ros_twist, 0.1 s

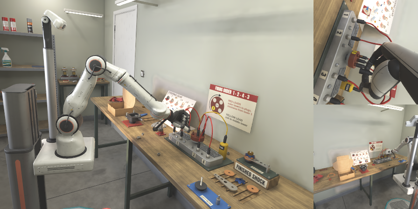R 786 -24 184, 81 -31 -51, 35 94 -2, 2, tips 23 49 154, 26 81 156, 9 64 89, -14 60 80, -31 59 73. Base. Camera 229 -1130 681, 26 93 -27, 96 -25 8

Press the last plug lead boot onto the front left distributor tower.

twist: {linear: {x: 0.116, y: 0.134, z: 0.004}, angular: {x: 0.05, y: -0.07, z: -0.02}}
gripper: {position: 0.000}
thumb: {thumb_x: 0.000, thumb_y: 0.000, thumb_z: 0.000}
index: {index_x: 0.000, index_y: 0.000, index_z: 0.000}
middle: {middle_x: 0.000, middle_y: 0.000, middle_z: 0.000}
ring: {ring_x: 0.000, ring_y: 0.000, ring_z: 0.000}
little: {little_x: 0.000, little_y: 0.000, little_z: 0.000}
cmd_vel: {linear: {x: 0.000, y: 0.000}, angular: {z: 0.00}}
